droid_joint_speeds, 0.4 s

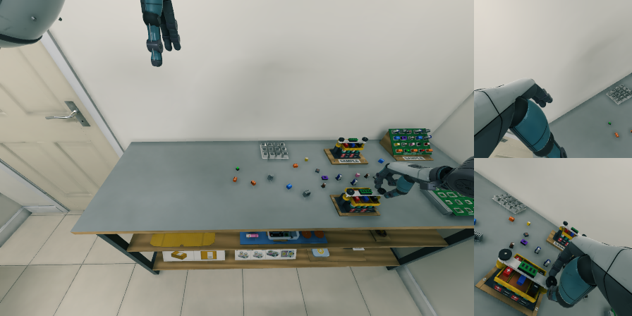R joints 57 98 -61 115 62 -31 36, 554 -565 113, 1 0 -100, 100 0 1, 7, tips 16 39 153, 27 78 155, 9 55 93. L joints 110 42 -50 113 69 -111 57, 656 159 552, 0 0 -100, -100 0 0, 119, tips 21 14 152, 30 -130 154, 6 -130 154. Torso joints 497. Base. Camera 187 -2 648, 72 -1 -70, -2 -100 0

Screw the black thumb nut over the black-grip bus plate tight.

[0.00, 0.00, 0.00, 0.00, 0.00, 0.00, 0.00, 0.87, -0.004, -0.034, 0.005, -0.002, 0.032, 0.005, 0.000, 0.000, 0.000, 0.00, 0.00, 0.00, 0.00, 0.00, 0.00, 0.00, 0.00, 0.000, 0.000, 0.000, 0.000, 0.000, 0.000, 0.000, 0.000, 0.000, 0.000, 0.000, 0.000, 0.000]
